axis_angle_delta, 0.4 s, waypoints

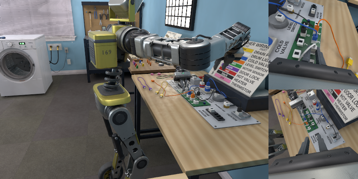R 414 -320 274, 26 52 -81, 90 -44 0, 28. L 461 -37 46, -15 -75 -64, -98 20 -1, 17. Base. Camera -287 -957 515, 35 85 -39, 92 -38 0

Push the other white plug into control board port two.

right position: 0.1 -0.1 -0.1; rotation: 0.67 0.74 -0.06 0.1
left position: -0.1 0.0 -0.5; rotation: 0.38 0.82 -0.42 0.4; gripper: 0.0
base: 0.0 0.0 0.0
